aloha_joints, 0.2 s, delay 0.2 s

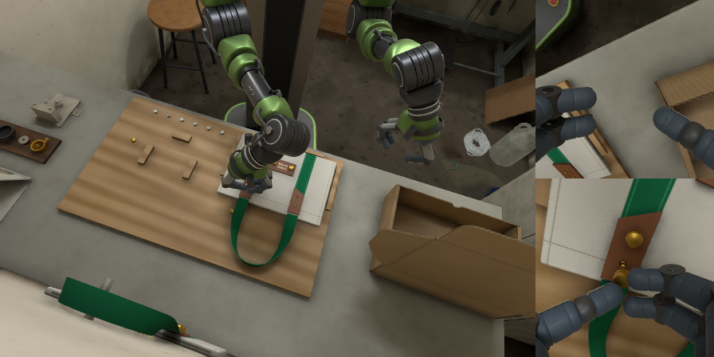R joints -26 21 77 -40 -106 -83, 559 -63 59, 0 0 -100, -17 98 0, 1, tips 0 -10 130, 12 11 130, -12 6 130. L joints 4 -3 122 -25 -88 -145, 468 295 141, 0 0 -100, 70 71 0, 41, tips 0 30 130, 12 -28 131, -12 -28 131. Torso joints 664. Base. Camera 913 -41 800, -46 3 -89, -6 100 7
[0.071, -0.045, 2.130, -0.436, -1.529, -2.529, 0.33, 0.000, 0.030, 0.130, 0.012, -0.028, 0.131, -0.012, -0.028, 0.131, -0.453, 0.374, 1.343, -0.698, -1.858, -1.447, 0.01, 0.000, -0.010, 0.130, 0.012, 0.011, 0.130, -0.012, 0.006, 0.130, 0.664, 0.000, 0.000, 0.000]

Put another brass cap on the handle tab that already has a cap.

[0.071, -0.044, 2.130, -0.436, -1.529, -2.529, 0.33, 0.000, 0.030, 0.130, 0.012, -0.028, 0.131, -0.012, -0.028, 0.131, -0.508, 0.341, 1.333, -0.813, -1.818, -1.366, 0.00, 0.000, -0.008, 0.129, 0.012, 0.007, 0.129, -0.012, 0.006, 0.130, 0.664, 0.000, 0.000, 0.000]
